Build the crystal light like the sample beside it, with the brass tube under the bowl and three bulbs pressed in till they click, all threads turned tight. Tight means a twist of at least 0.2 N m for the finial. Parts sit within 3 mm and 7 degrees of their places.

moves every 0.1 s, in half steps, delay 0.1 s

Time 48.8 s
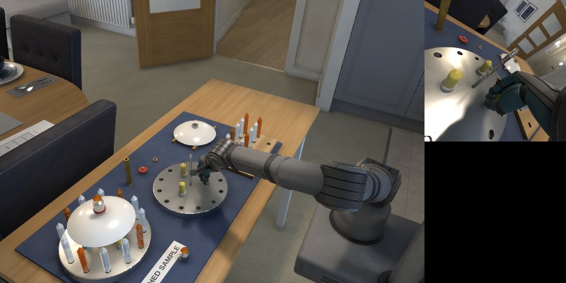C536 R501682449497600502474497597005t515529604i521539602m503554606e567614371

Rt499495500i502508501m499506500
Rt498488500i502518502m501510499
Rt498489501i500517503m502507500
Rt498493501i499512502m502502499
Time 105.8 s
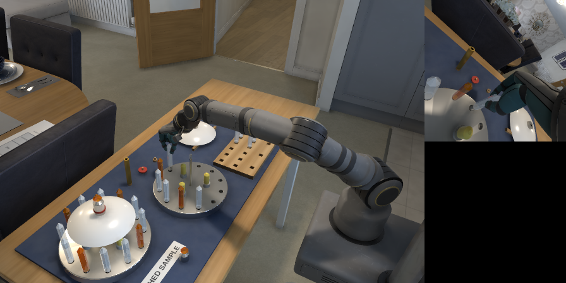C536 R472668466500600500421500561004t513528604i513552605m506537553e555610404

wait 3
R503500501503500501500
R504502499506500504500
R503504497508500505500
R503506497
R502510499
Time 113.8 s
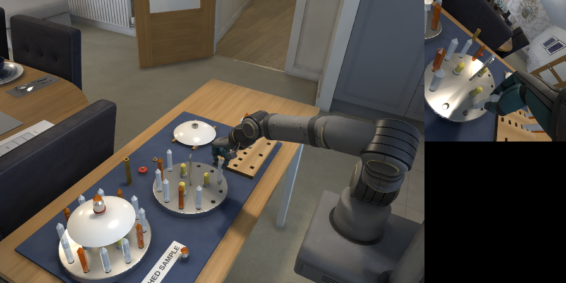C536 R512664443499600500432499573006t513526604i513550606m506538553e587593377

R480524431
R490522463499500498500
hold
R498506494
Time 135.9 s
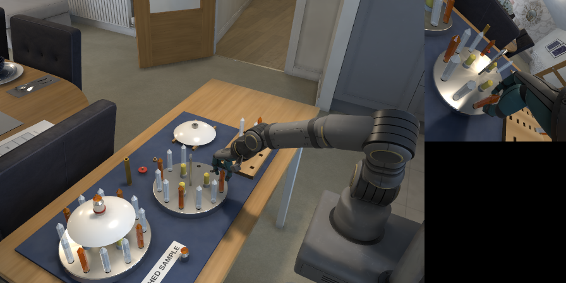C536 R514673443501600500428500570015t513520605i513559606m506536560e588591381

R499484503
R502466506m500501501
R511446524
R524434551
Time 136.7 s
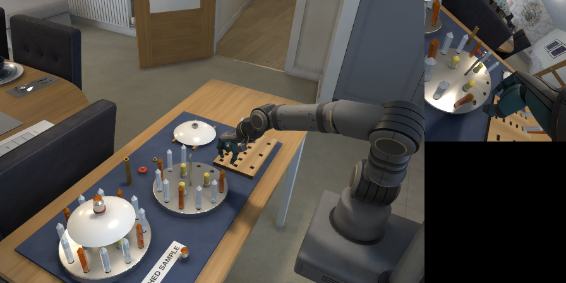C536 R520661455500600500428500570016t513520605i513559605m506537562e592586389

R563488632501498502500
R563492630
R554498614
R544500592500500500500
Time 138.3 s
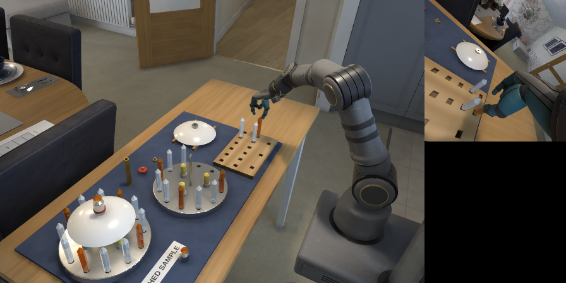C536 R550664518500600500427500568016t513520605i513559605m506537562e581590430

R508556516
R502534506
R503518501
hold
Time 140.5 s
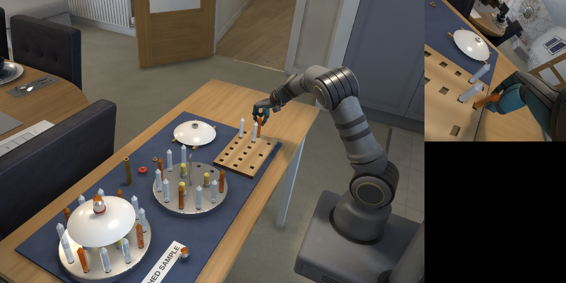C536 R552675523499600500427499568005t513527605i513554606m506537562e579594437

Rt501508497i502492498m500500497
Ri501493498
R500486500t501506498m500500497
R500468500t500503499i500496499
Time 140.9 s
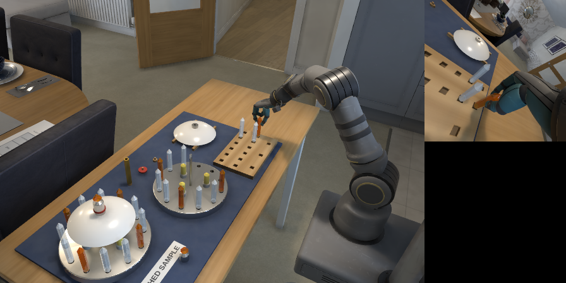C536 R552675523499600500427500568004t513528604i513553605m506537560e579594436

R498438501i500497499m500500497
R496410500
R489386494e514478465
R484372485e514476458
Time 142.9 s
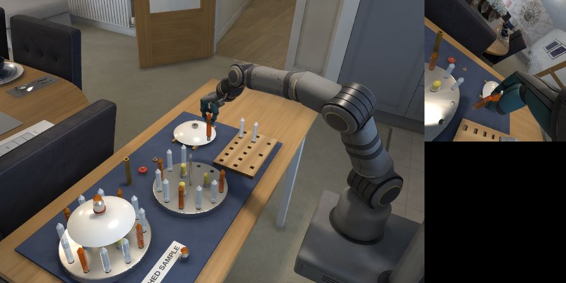C536 R500651477500600500428501570005t513528604i513554605m506537556e572592404

R474600478501500502500
R489580489
R497552497
hold
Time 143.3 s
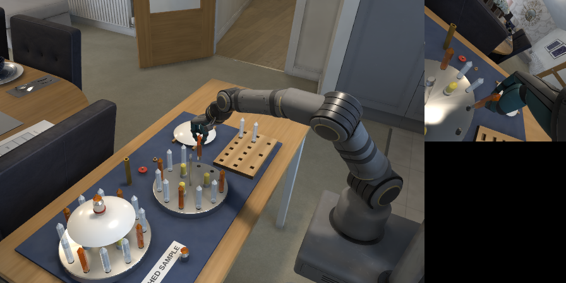C536 R496666473500600500428500570005t513528604i513554605m506537556e568595404

hold
hold
hold
R500500500
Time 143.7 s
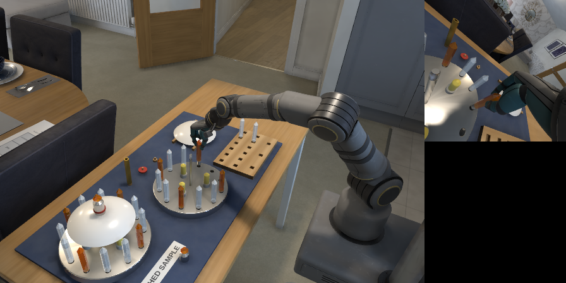C536 R496668473500600500428500570005t513528604i513554605m506537556e568595404

Re495506493
hold
hold
hold
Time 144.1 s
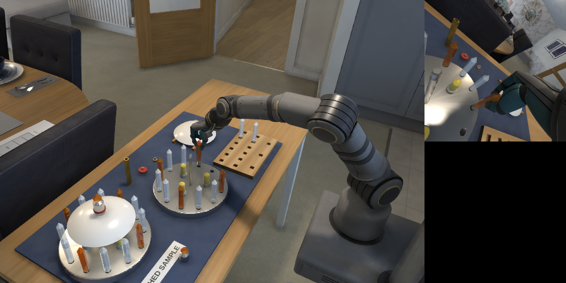C536 R496668473500600500428500570005t513528604i513554605m506537556e568596403

hold
hold
R501502502
R501504502
R501508502
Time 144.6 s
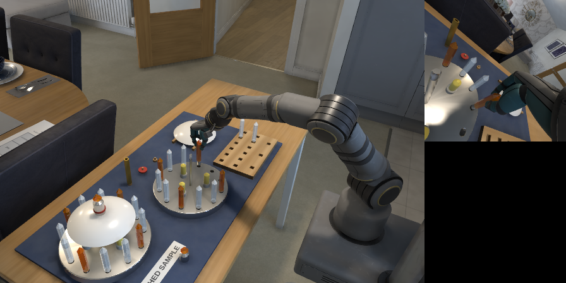C536 R496668473500600500428500570005t513528604i513554605m506537556e568596403

R501510502
R501512502
R501512502
R502514499
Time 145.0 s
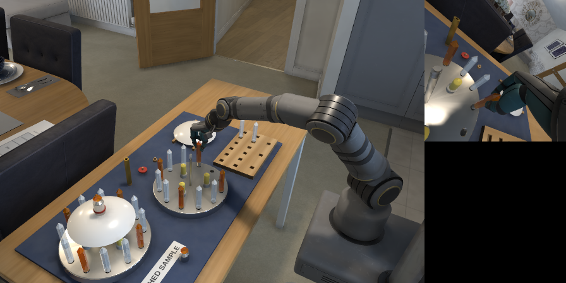C536 R496670473500600500428500570005t513528604i513554605m506537556e567596403

R502514499
R502514499
R503512501
hold
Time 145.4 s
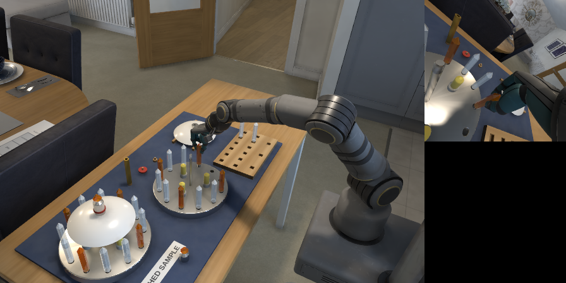C536 R496672473500600500428500570005t513528604i513554605m506537556e567596404

R501504502
hold
hold
hold
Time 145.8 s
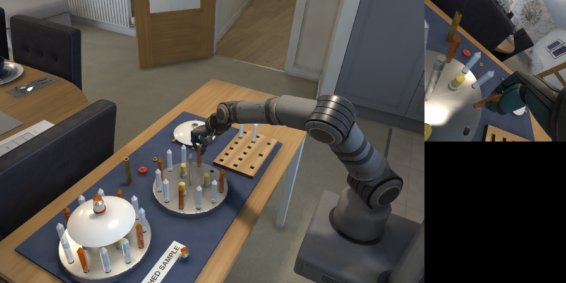C536 R496673473500600500428500570005t513528604i513554605m506537556e567596404

Rt500502499i501497499
Rt500501500i500499500
Rt500499500i500501500
Rt500499500i500502500
Rt500498500i500502500
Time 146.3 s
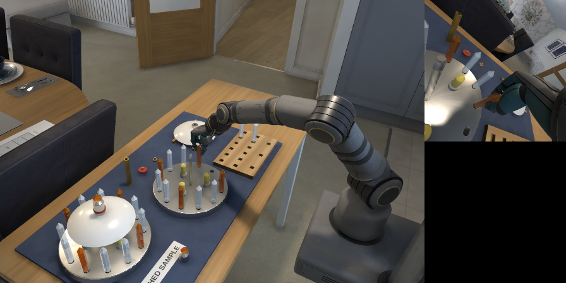C536 R496673473500600500428500570007t512527605i513555605m506537557e567596404

Rt500497500i500503500
Rt500494500i500503500m500500501
Rm500499503
Rm500500504
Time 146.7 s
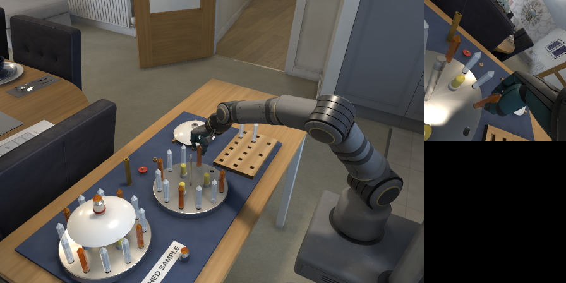C536 R496673473500600500428500570011t512523605i513558605m506537557e567596404

Rm499500504
R501494502
R501474502
R509456512m500500501
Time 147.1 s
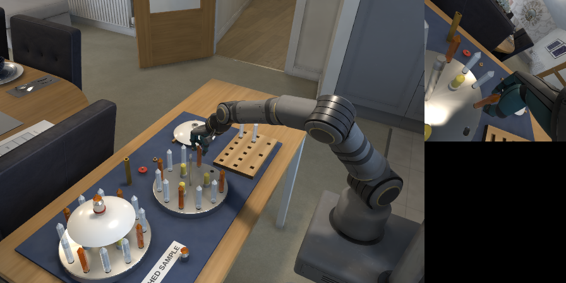C536 R496673473500600500428500570015t512520604i513559605m505537561e567596404

R531446537
R556448567500502500500
R576462593
R588474607
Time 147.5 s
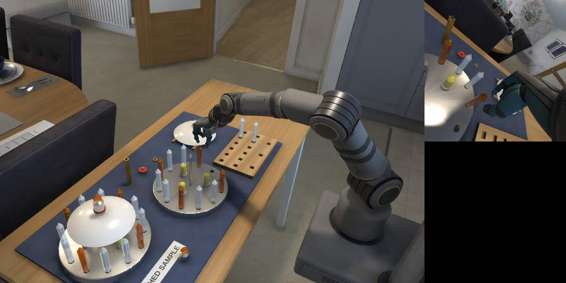C536 R499666477500600500428500570015t512520604i513559605m505536562e570594405

R593486614500502500500
R596492617500504500500e518492564
R596498617e512500564
R598500617
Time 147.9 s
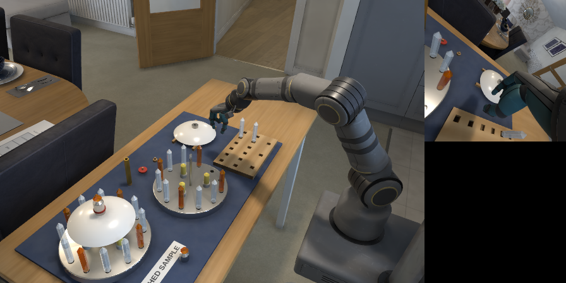C536 R515663496500600500429500571015t512520604i513559605m505536562e575591417

R598504617500502500500
R592516611
R577536595500502500500
R557554570
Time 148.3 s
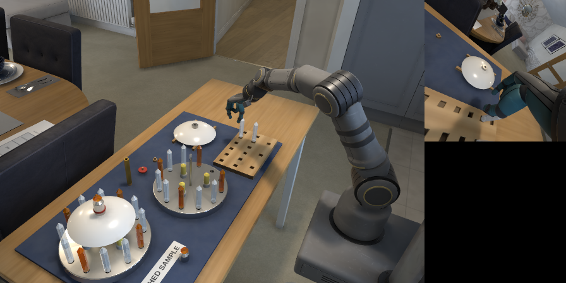C536 R528663511500600500430500571015t512520604i513559605m505536562e576592426

R535560540
R518552519502502499500
R507534506
R501520502
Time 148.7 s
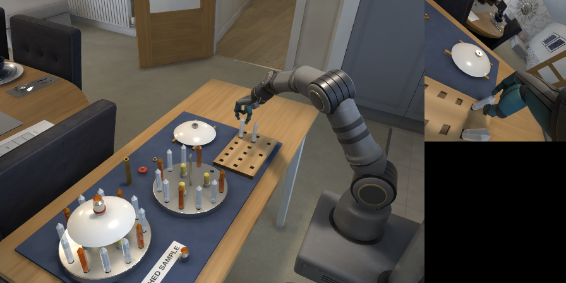C536 R535672520500600500430500572015t512520604i513559605m505536562e575595434

R500508500500500500500
hold
hold
hold
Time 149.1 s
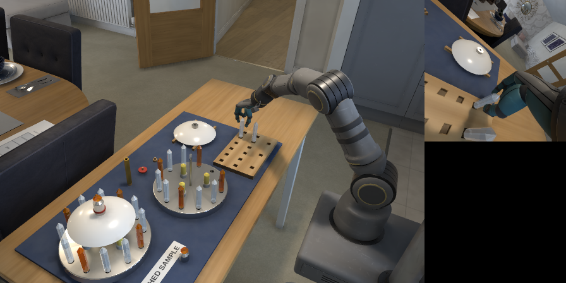C536 R536674520500600500431500572015t512520604i513559605m505536562e575595434

Rt501505500i500496500
hold
R498500501t500505500i500496500
Rt500504500i500496500
Rt500504500i500496500
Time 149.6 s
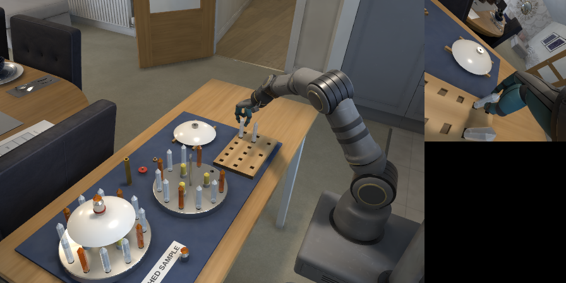C536 R536674520500600500431500572009t513525605i513555605m505537562e575595434

R500496500t500504500i500495500
R500482500t500502499i500497499
R498466494t501506498i501494498m500500498
R490450468500496500500t500507498i501494498m500500497
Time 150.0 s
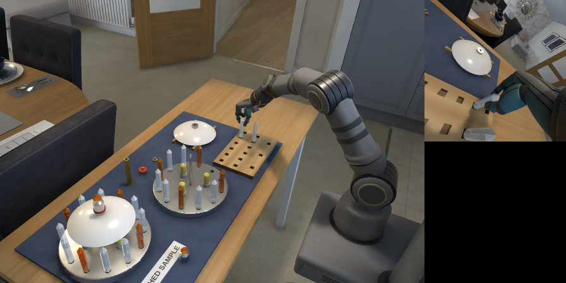C536 R535674520500600500431500572006t513526605i513553606m505537562e575595434

R479444435500494500500t500508498i501493498e519466443
R469452403500490500500m500500497
R460466378500486500500t501508498
R455480365500482500500i501492498m500500497
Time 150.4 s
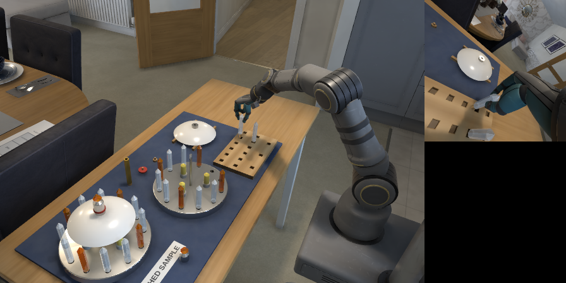C536 R532665510500600501428500570005t512527604i513552605m505537558e579589424

R454488359497480499500
R454494357497480499500m500500497
R454498357497480499500
R454502357500480500500
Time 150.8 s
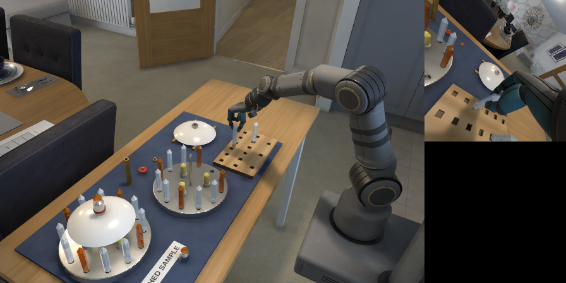C536 R526663491500600500423500563004t513527604i513552605m505537556e586585417

R454504357500482500500m500501498
R455508361500484500500
R457512371498486501500e529494480
R466520401498488501500
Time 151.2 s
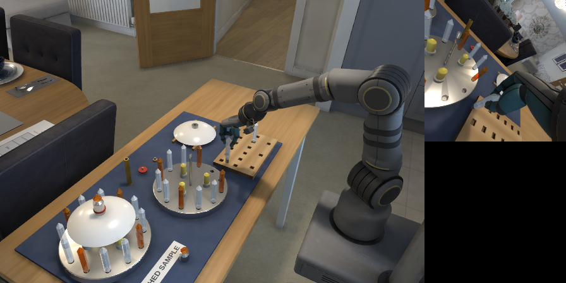C536 R518664467500600501416500555005t513527604i513552605m505538553e597581411

R479524433
R489520466
R494514485
hold
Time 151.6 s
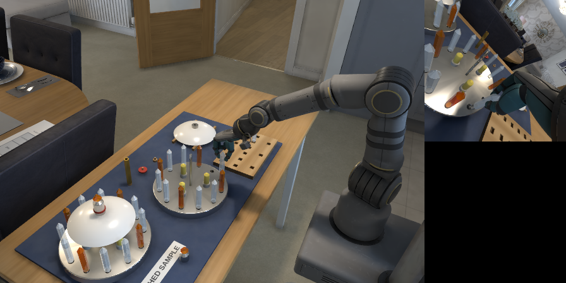C536 R514667457500600500414500551005t513527604i513552605m505538553e596581409

hold
R500500500
hold
hold
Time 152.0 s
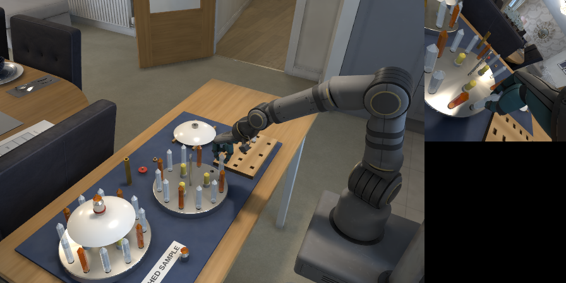C536 R514668456500600500414500551005t513527604i513552605m505538553e595582409

hold
hold
R498502501
R496504501
R496508501
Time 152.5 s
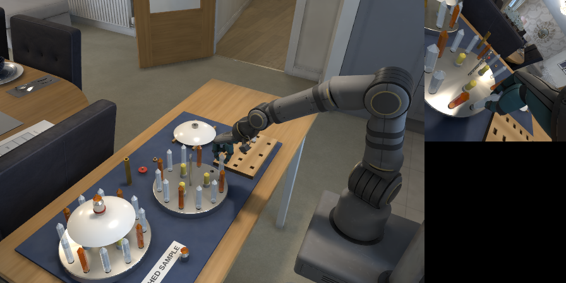C536 R514668456500600500414500551005t513527604i513552605m505538553e595582409

R499510503
R501512502
R501514502
R501514502
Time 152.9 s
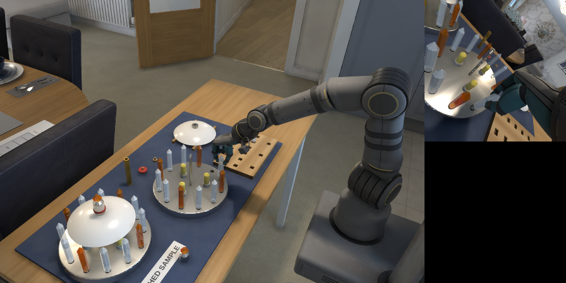C536 R514670456500600500414500551005t513527604i513552605m505538553e594582409

R501514502
R501512502
R503512501
hold
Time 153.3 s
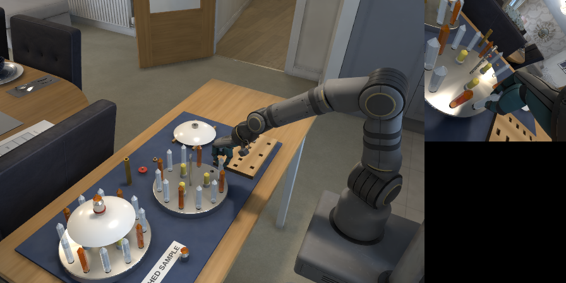C536 R514672456500600500414500551005t513527604i513552605m505538553e593582409

R500506500
hold
hold
hold
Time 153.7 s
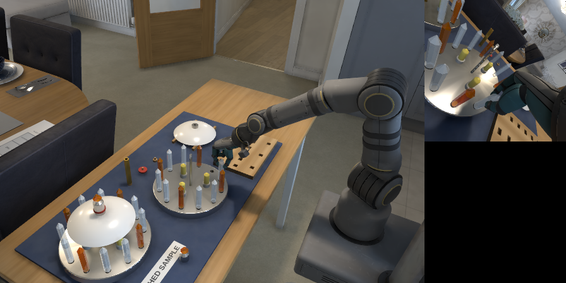C536 R514673456500600500414500551005t513527604i513552605m505538553e592582409

hold
R501500502t501504499i501496499
Rt500499500i500499500
Ri500501500
Rt500499500i500502500
Rt500498500i500502500
Rt500497500i500503500
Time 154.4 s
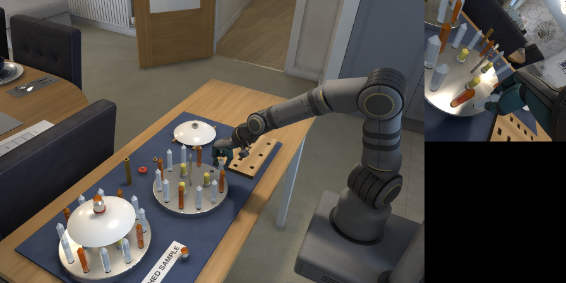C536 R514673456500600500414500551008t513525605i513554606m505538553e592582409

Rt500495500i500504500m500499503
Rm500499506
Rt500497500m500499506
Rm500500505
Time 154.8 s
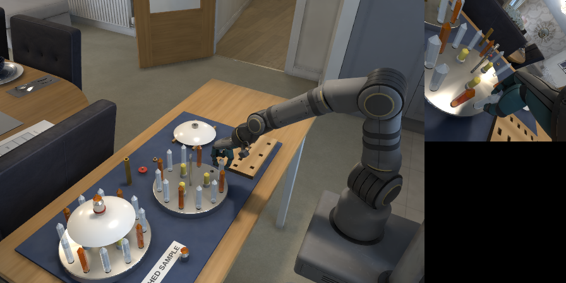C536 R514673456500600500414500551014t512521605i513558606m505537557e592582409

Rm500500502
Rm500500502
R500488500m500500502
R500472500
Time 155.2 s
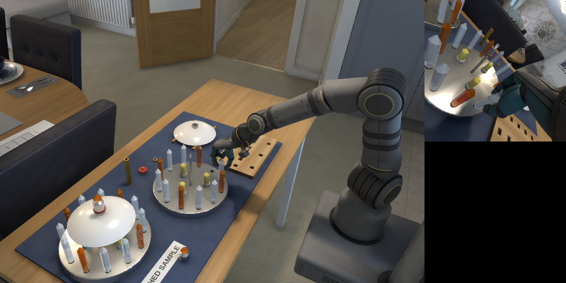C536 R514672456500600500414500551015t512520605i513559606m505536561e592582409

R508456516500506500500
R524448545500516500500
R541454574500528500500
R553466593500538500500
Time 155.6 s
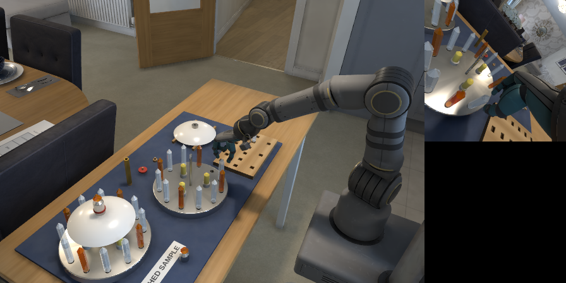C536 R517665460500600500417500556015t512520605i513559606m505536562e597581410

R558480602500546500500
R558488602500548500500
R558494600500550500500
R557496598500550500500
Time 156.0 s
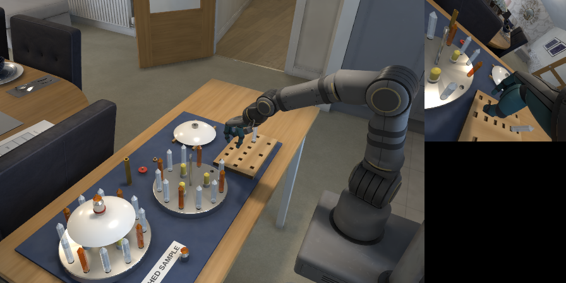C536 R526663476499600500434500575015t512520605i513559606m505536562e596581410

R554498597502550499500
R554500595501550497500
R554502597501550497500
R555504599500550500500
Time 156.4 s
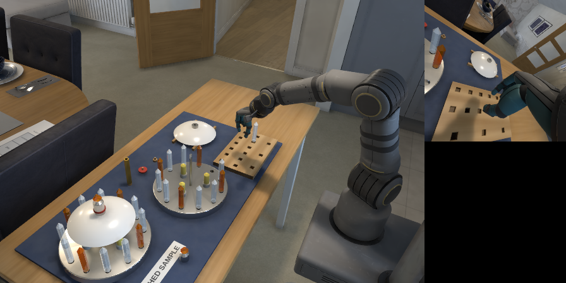C536 R534662490500600500456500590015t512520605i513559606m505536562e588584409

R558506602500550500500
R561508609500548500500
R558520602500542500500
R550542586500534500500
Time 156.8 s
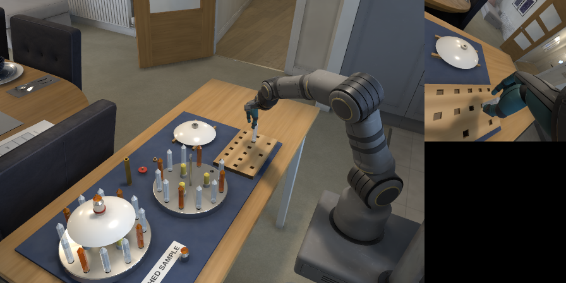C536 R542663504500600500478500597015t512520605i513559606m505536562e581587411

R536558559500522500500
R519560533
R508548516
R504530505
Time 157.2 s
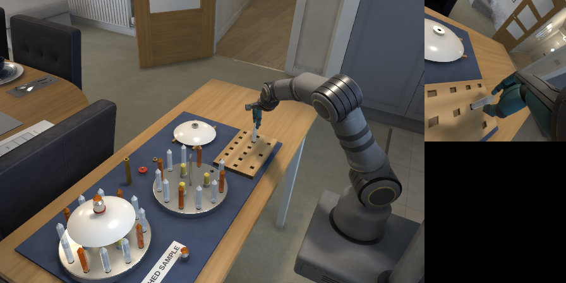C536 R548671513500600500490500599015t512520605i513559606m505536562e573592419

hold
hold
hold
hold
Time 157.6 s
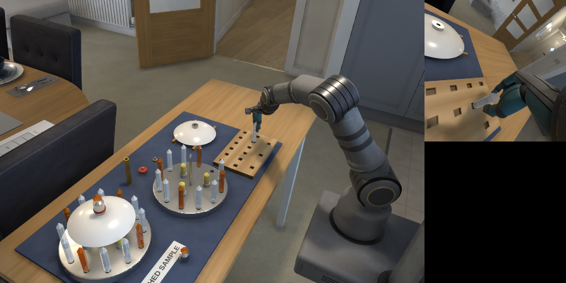C536 R548674514500600500490500599015t512520605i513559606m505536562e572593420

R498500501t500503500i499496500
R496500500t500506500i499494500
Ri500494500
Rt500505500i501493500
Rt500505500i501493500
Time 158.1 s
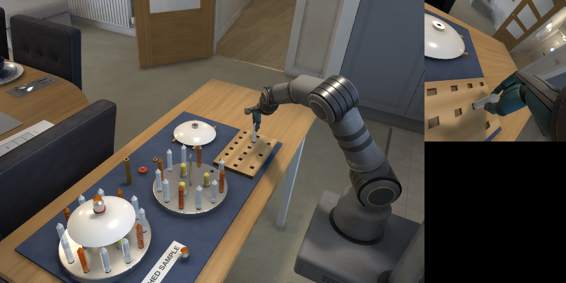C536 R547674513500600500490500599007t513525605i513553606m505536562e572593420

R500498500t500502499i500496499
R500484500t501507498i501493497m500500499
R497470497t501509497i501492497m500500497
R482452481e500494466
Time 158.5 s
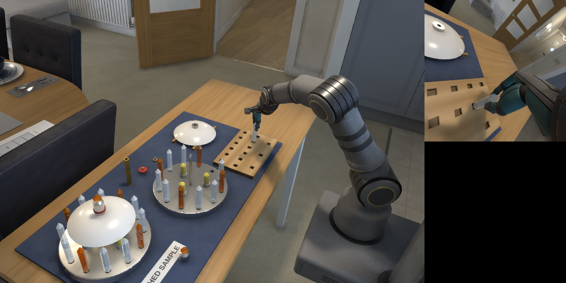C536 R547673513500600500490500599006t513525605i513551606m505537562e572593420

R465446458500502500500t501510497i502491497m500500497e496496446
R441452430500504500500m500500497
R425464411500506500500t501509498
R415476400500506500500
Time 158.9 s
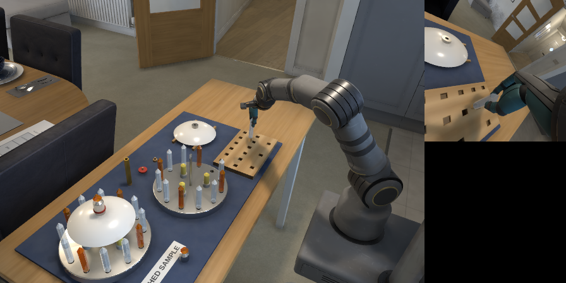C536 R542666507500600500491500600005t513526604i514551606m505537558e572592413

R409486396500506500500m500500497
R408494394500506500500
R407498392500506500500
R407500392500506500500m500501498
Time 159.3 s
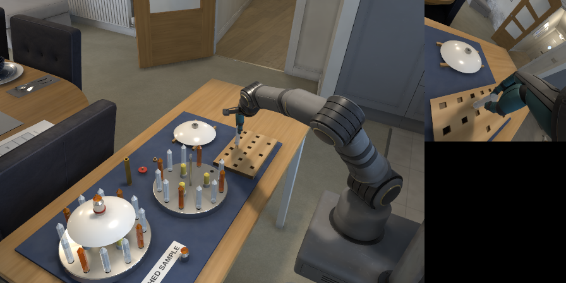C536 R526663489500600500495500600005t513526605i514551606m505537555e568596397

R408502394500506500500
R414508398500506500500
R421514406
R441522430
